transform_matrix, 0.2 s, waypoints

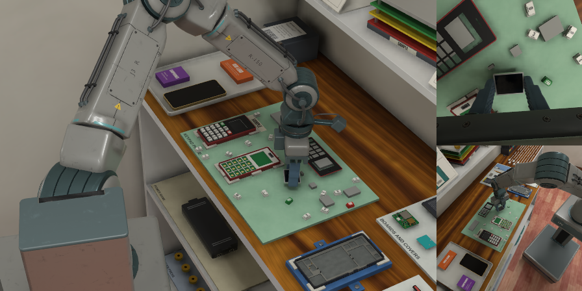R 316 -443 36, 0 0 -100, -98 20 0, 43. Base. Camera -818 -54 1094, 76 -15 -64, -19 -98 0
matrix: -0.204 -0.979 -0.001 0.316 -0.979 0.204 0.001 -0.443 -0.001 0.001 -1.000 0.036; gripper: 0.043
base: 0.000 0.000 0.000

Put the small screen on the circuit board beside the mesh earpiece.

matrix: -0.083 -0.997 -0.001 0.337 -0.997 0.083 0.001 -0.429 -0.001 0.001 -1.000 0.046; gripper: 0.038
